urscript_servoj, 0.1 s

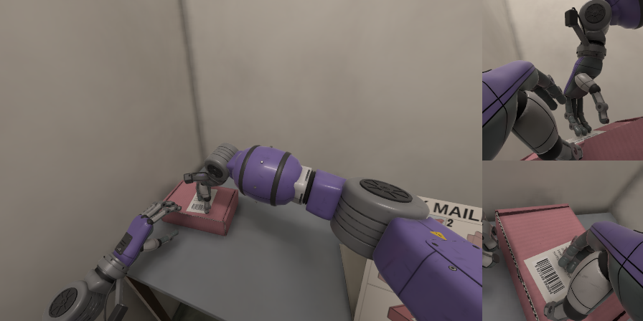R joints 110 -2 -86 69 66 -59 41, 552 194 93, -17 8 -98, 81 58 -9, 52, tips 15 13 124, 21 80 125, 4 79 126, -13 81 122. L joints 9 12 23 118 115 -35 -79, 462 246 106, 81 -43 -41, -44 3 -90, 60, tips 15 -9 125, 21 -84 126, 3 -84 126, -13 -84 122. Torso joints 371. Base. Head 9 31. Camera 193 14 493, 84 13 -52, 15 -99 0
servoj([1.9189, -0.0266, -1.5027, 1.1962, 1.1527, -1.0350, 0.7216]) # right
rq_move(117) # right
set_thumb([0.015, 0.013, 0.124]) # right
set_index([0.021, 0.080, 0.125]) # right
set_middle([0.004, 0.079, 0.126]) # right
set_ring([-0.013, 0.081, 0.122]) # right
servoj([0.1504, 0.2031, 0.3981, 2.0645, 2.0085, -0.6107, -1.3833]) # left
rq_move(95) # left
set_thumb([0.015, -0.009, 0.125]) # left
set_index([0.021, -0.084, 0.126]) # left
set_middle([0.003, -0.084, 0.126]) # left
set_ring([-0.013, -0.084, 0.122]) # left
set_torso([0.371])
set_base([0.000, 0.000, 0.0000])
set_head([0.1511, 0.5486])

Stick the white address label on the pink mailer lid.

servoj([1.8992, 0.0259, -1.5211, 1.3686, 1.0640, -1.0481, 0.8604]) # right
rq_move(120) # right
set_middle([0.005, 0.078, 0.126]) # right
servoj([0.1518, 0.2035, 0.3978, 2.0624, 2.0087, -0.6110, -1.3835]) # left
rq_move(96) # left
set_index([0.021, -0.085, 0.126]) # left
set_middle([0.004, -0.085, 0.126]) # left
set_base([0.000, 0.000, -0.0001])
set_head([0.1536, 0.5486])
